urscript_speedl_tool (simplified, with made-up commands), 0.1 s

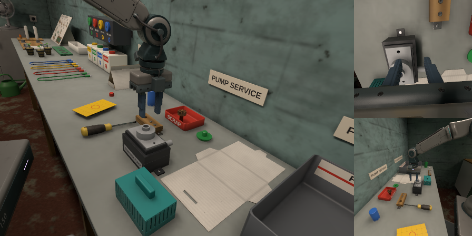R -54 265 541, 0 100 0, 78 0 62, 42. Base. Camera 400, 5 46 89, 100 -10 0

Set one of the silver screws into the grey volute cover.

speedl(in_tool([0.152, 0.149, 0.080, 0.00, 0.00, 0.00]), a=5)
rq_move(183)
set_base([0.000, 0.000, 0.00])
